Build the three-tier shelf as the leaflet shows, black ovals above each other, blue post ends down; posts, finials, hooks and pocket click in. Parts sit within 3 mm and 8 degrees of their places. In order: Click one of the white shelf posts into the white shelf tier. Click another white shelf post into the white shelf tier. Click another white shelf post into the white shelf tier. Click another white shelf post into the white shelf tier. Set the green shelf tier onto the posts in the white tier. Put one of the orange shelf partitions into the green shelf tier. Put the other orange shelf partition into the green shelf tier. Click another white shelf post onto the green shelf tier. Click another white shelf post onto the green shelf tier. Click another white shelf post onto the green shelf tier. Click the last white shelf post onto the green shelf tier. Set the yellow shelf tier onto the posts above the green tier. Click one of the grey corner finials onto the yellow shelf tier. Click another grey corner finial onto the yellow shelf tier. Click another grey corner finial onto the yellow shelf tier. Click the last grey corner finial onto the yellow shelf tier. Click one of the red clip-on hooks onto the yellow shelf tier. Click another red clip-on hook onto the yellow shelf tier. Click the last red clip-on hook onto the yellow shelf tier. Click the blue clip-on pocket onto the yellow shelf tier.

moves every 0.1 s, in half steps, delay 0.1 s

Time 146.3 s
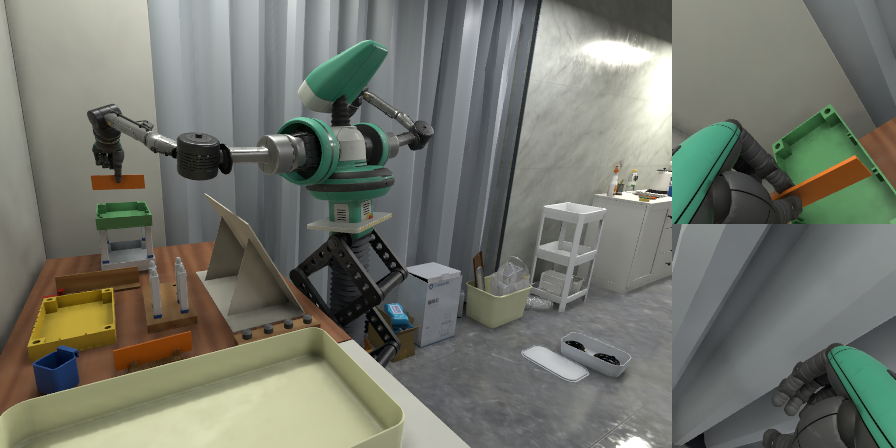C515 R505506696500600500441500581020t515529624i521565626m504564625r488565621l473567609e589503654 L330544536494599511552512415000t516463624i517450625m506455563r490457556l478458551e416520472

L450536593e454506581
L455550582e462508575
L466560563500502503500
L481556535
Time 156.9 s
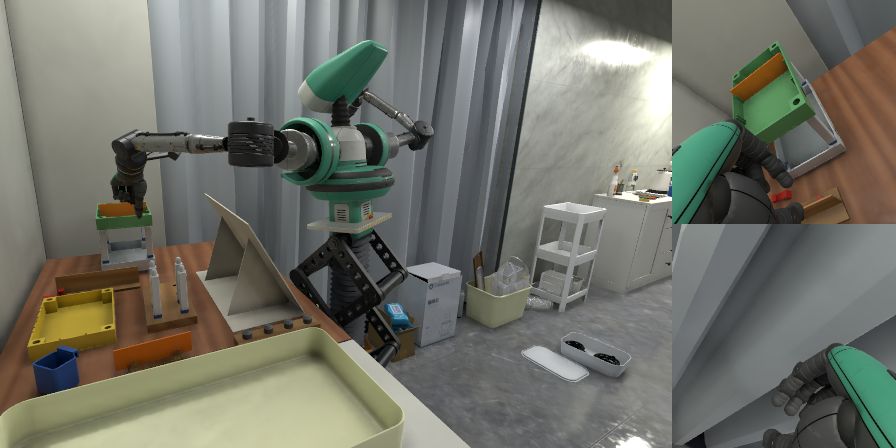C515 R506506696500600500441500581020t515529624i521565626m504564625r488565621l473567609e589503654 L364562497498600504558504419006t515469624i516439625m506457574r490460566l479461559e455510447

L560514400
L560516400503502500500
L560518400
L558522401
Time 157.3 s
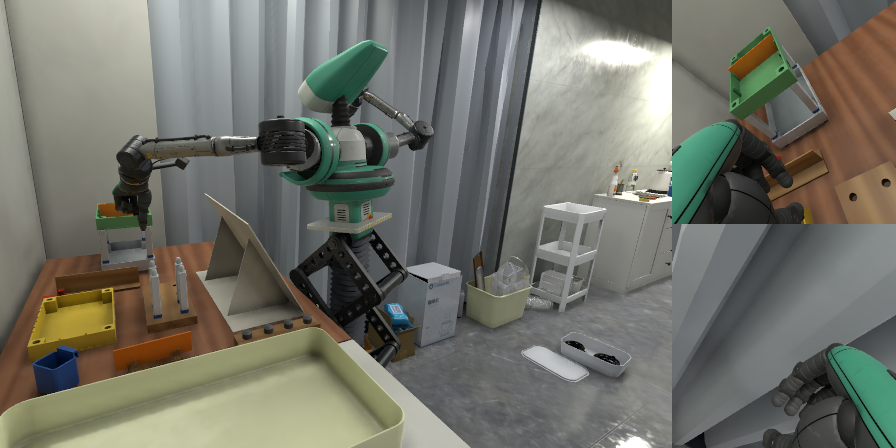C515 R506506696500600500441500581020t515529624i521565626m504564625r488565621l473567609e589503654 L377565477497600505558506418006t515469624i516439625m506457574r490460566l479461559e471509444

L555524401502500499500
L555526401503500500500
L555528401
L554530402501502502500
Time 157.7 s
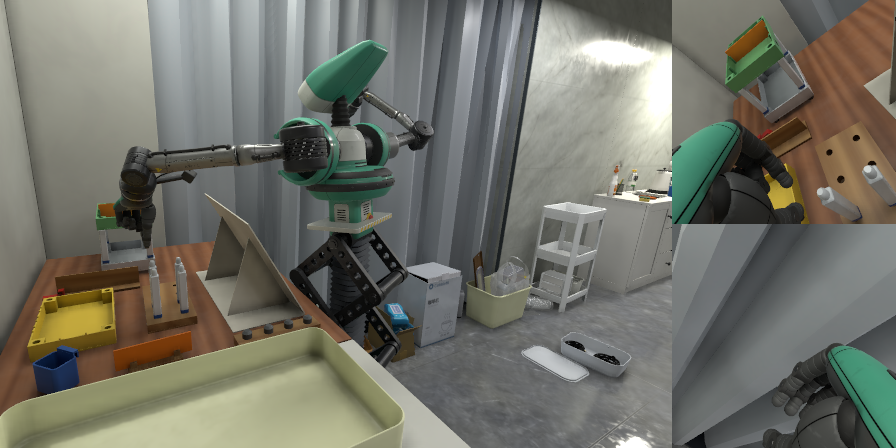C515 R506506696500600500441500581020t515529624i521565626m504564625r488565621l473567609e589503654 L387569460496600507557507418006t515469624i516439625m506457574r490460566l479461559e482512445

L552534403
L550540404
L549546405500500500500
L545554408501500502500
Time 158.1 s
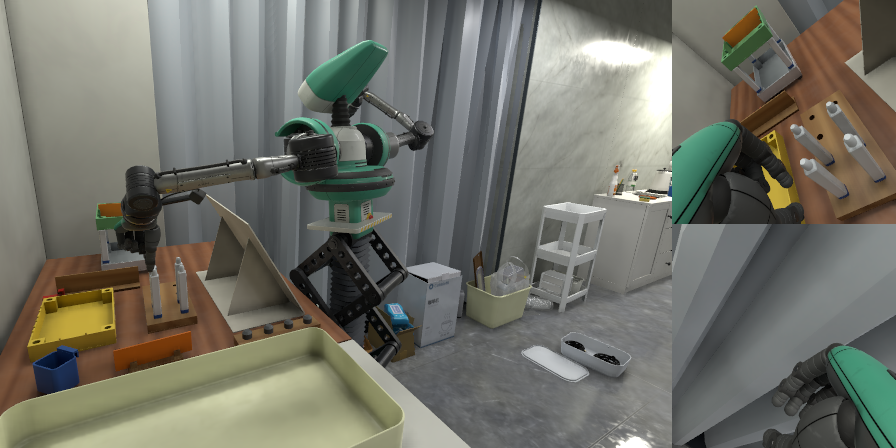C515 R506506696500600500441500581020t515529624i521565626m504564625r488565621l473567609e589503654 L399577438495600508556509418006t515469624i516439625m506457574r490460566l479461559e486516445

L541562415
L535574427500502500500
L528580442500502500500
L517570461
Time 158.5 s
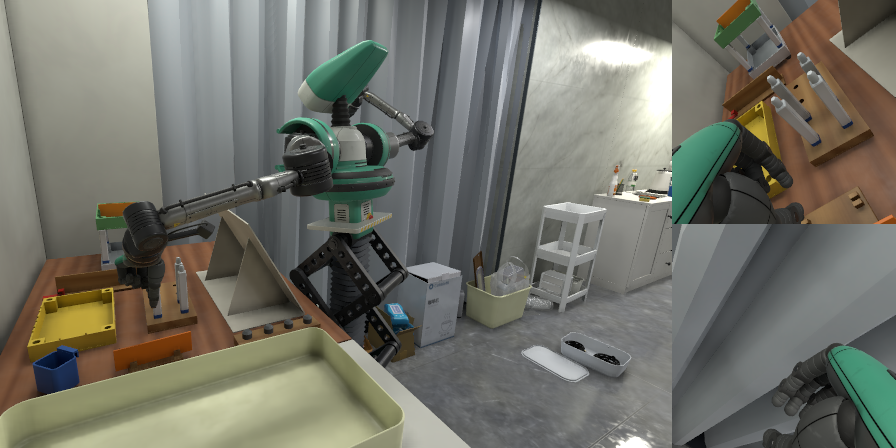C515 R506506696500600500441500581020t515529624i521565626m504564625r488565621l473567609e589503654 L408590420494599510556511418006t515469624i516439625m506457574r490460566l479461559e482524445

L508552480500500500500
L503528493
hold
L500500500
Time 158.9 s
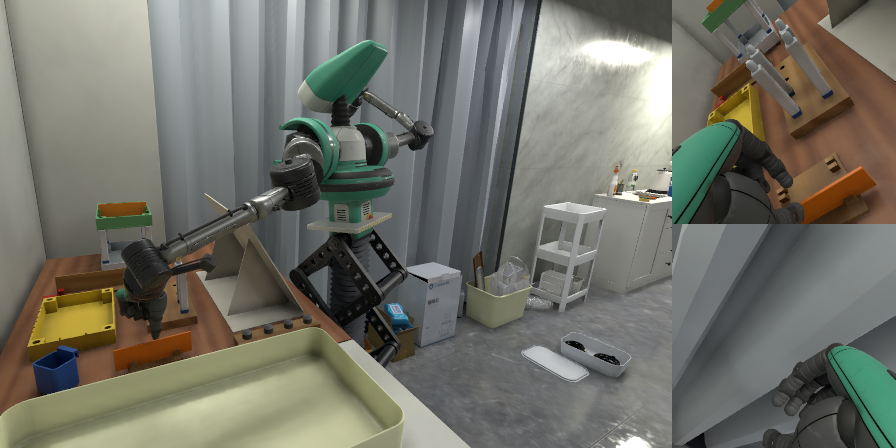C515 R505506696500600500441500581020t515529624i521565626m504564625r488565621l473567609e589503654 L410601415494599511556513418006t515469624i516439625m506457574r490460566l479461559e477530445

hold
hold
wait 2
L499500498
hold
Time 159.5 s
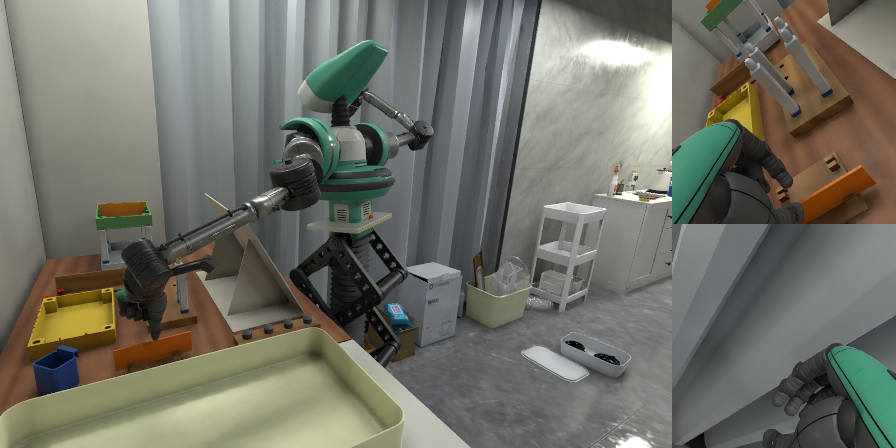C515 R506506696500600500441500581020t515529624i521565626m504564625r488565621l473567609e589503654 L410601415494599510556512418006t515469624i516439625m506457574r490460566l479461559e477530445

hold
hold
L498518501
L498536501500502500500
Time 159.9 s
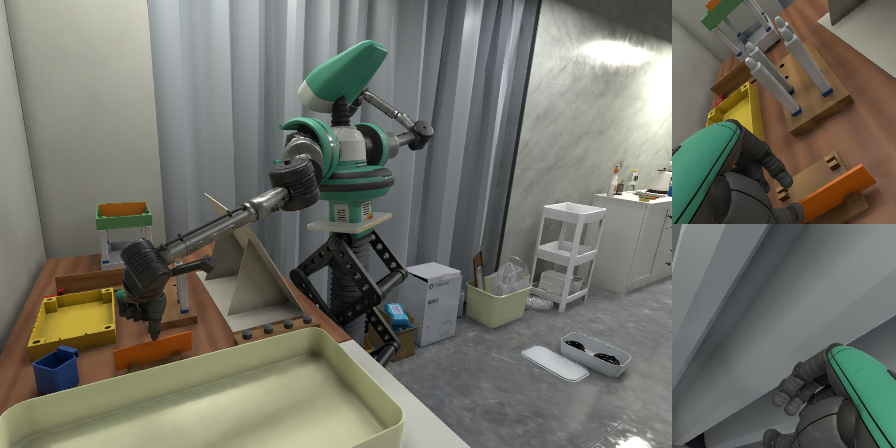C515 R506506696500600500441500581020t515529624i521565626m504564625r488565621l473567609e589503654 L410601415494599510556512418006t515469624i516439625m506457574r490460566l479461559e476530445

L497544500
L497538500
L497524500498500501500
L500508500
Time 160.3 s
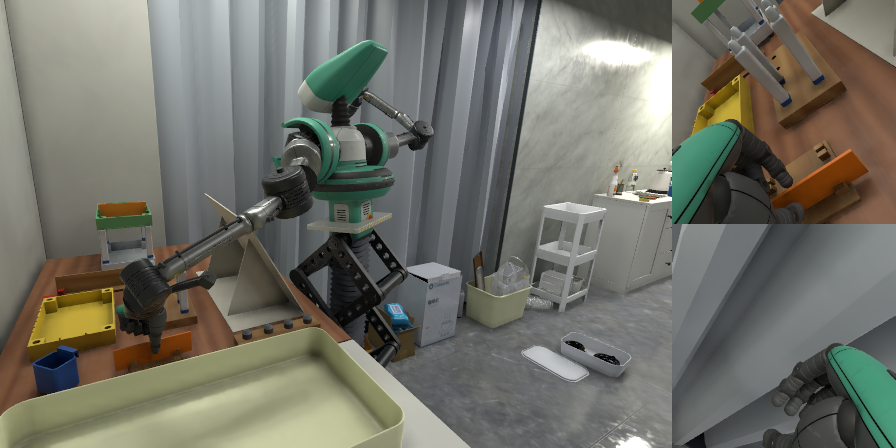C515 R505506696500600500441500581020t515529624i521565626m504564625r488565621l473567609e589503654 L410610415494599511555512417006t515469624i516439625m506457574r490460566l479461559e473535446

hold
Lt500498500i499500500
Lt500496501i500502501
hold
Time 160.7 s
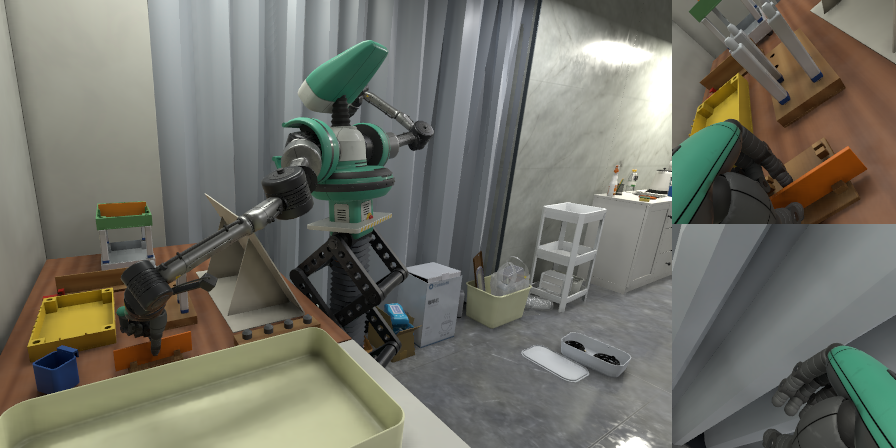C515 R506506696500600500441500581020t515529624i521565626m504564625r488565621l473567609e589503654 L410610415493599510555512417006t515469624i516439625m506457574r490460566l479461559e473535446

Lt500495500i500504500
Lt500493500i500506500
hold
Lt500494500i501505500
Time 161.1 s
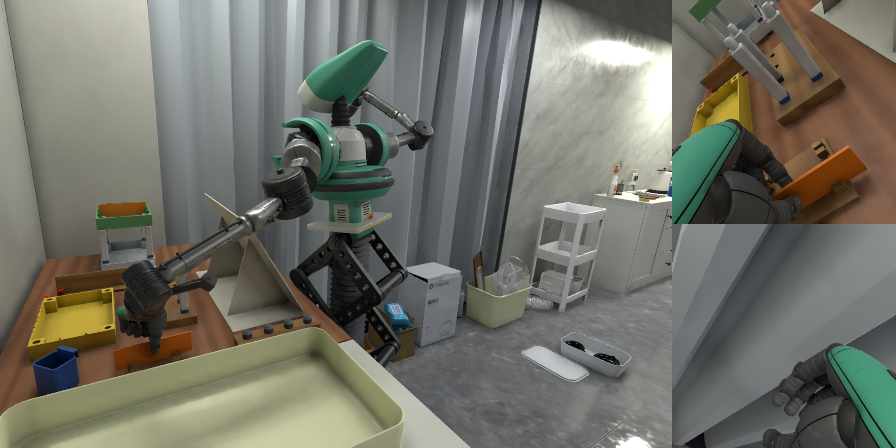C515 R506506696500600500441500581020t515529624i521565626m504564625r488565621l473567609e589503654 L410610415493599510555512417000t515462625i516443626m506457574r490460566l479461559e473535446

Lt500497499
Lt501493498i501506498m500500499r500500499l500500499
Lt501490496i501510496m500500497r500500497l500500497
Li501509496l501500497
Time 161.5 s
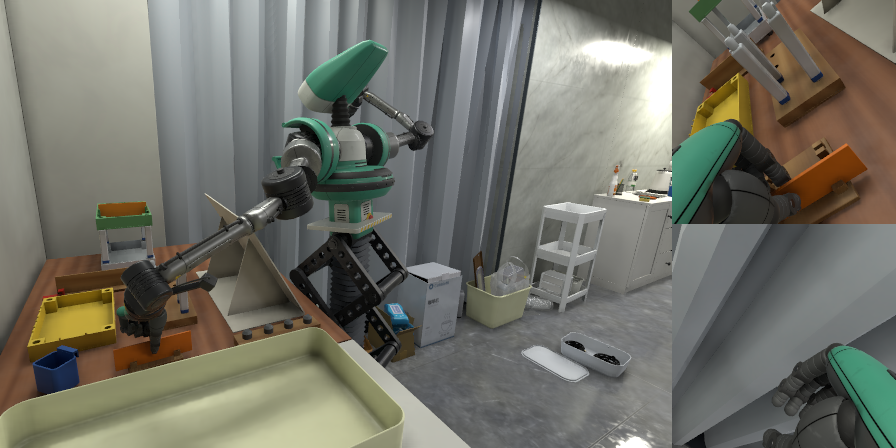C515 R506506696500600500441500581020t515529624i521565626m504564625r488565621l473567609e589503654 L410610415493599510555512417000t515460625i516445626m506457574r490460565l479461559e473535446

Lt501490497i502509497m500500497r500500497
Lt501490497m500500497r500500497l501499498
Lm500500497l500500498
Li501510497m500500497r500500497l500500498
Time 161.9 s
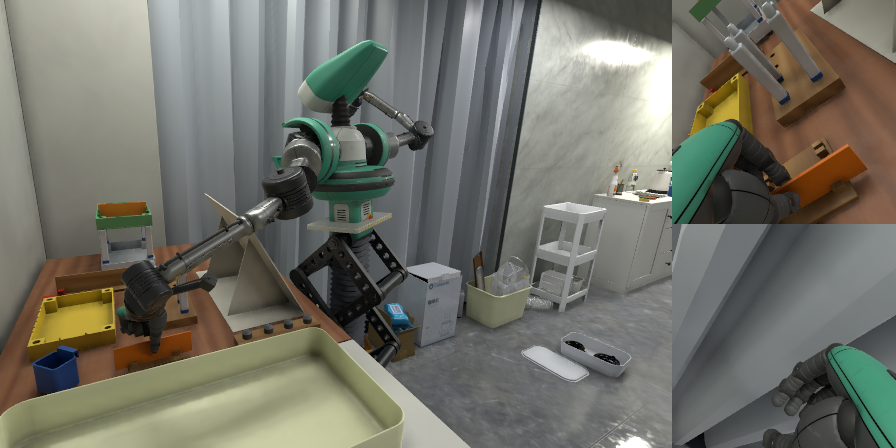C515 R506506696500600500441500581020t515529624i521565626m504564625r488565621l473567609e589503654 L410610415493599510555512417000t515459625i517445626m506457570r490460561l479460556e473535446

Lm500500497r500500497l500500498
L500494500
L500486500m500500497r500499498l500499498
L500476500
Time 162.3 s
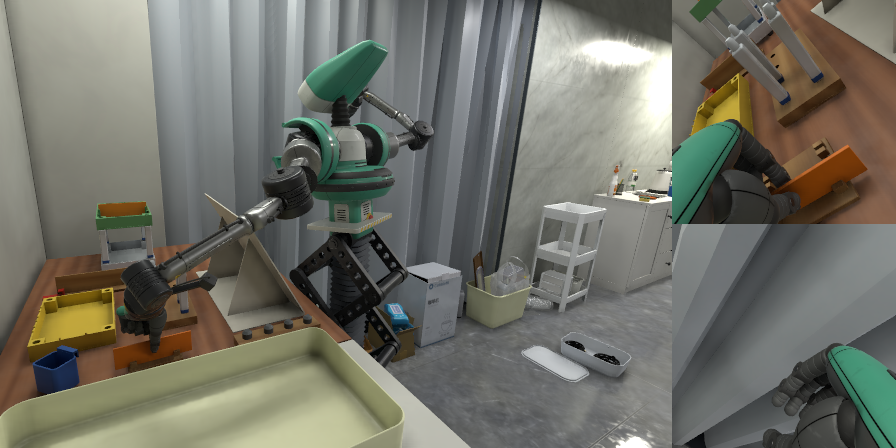C515 R506506696500600500441500581020t515529624i521565626m504564625r488565621l473567609e589503654 L410609415493599510555512417000t515459625i516446626m506457566r491460558l479460553e473535446

L500468503
L496452508m500499498r499499499l500499499
L489428515
L479408529501502502500
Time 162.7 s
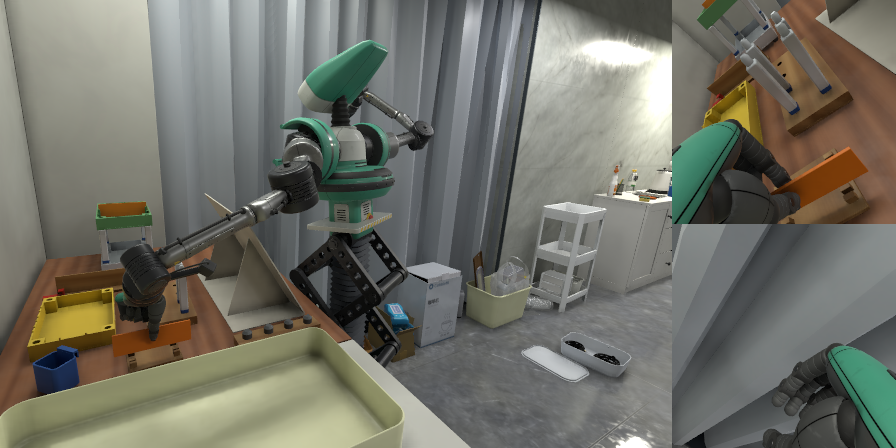C515 R506506696500600500441500581020t515529624i521565626m504564625r488565621l473567609e589503654 L410603416493599510555512417000t515459625i516446626m506456564r490459557l479459552e476532445

L469404546m500499499r500499499l500499499
L457410561502502499500
L450420571
L446430579
